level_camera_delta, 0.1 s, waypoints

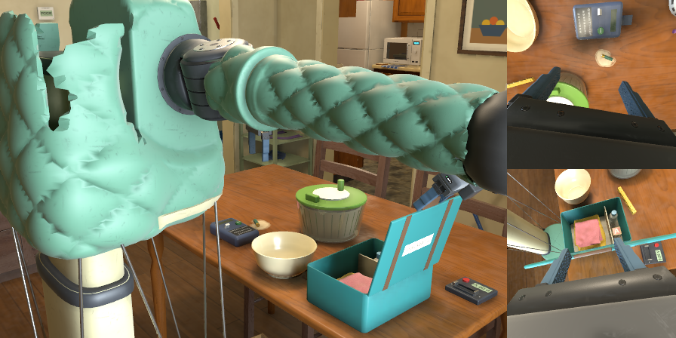R 391 401 1099, -41 73 54, 79 0 61, 74. L 12 438 1662, 0 100 0, -37 0 93, 100. Base. Camera 720, 0 28 96, 100 1 0

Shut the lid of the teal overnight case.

R500499500499500499495 L500500499500499500500 B500500500
